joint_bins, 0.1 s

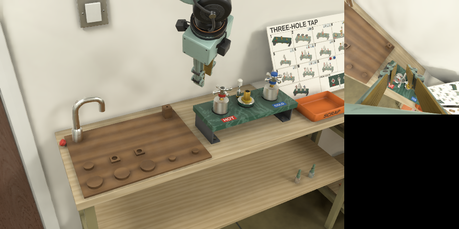R joints -5 56 72 42 41 34, 1074 238 212, 25 46 -85, 79 40 46, 36. Torso joints 212. Camera 588 -576 720, 35 74 -57, 91 -42 1

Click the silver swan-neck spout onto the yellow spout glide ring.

127 124 138 131 127 101 52 128
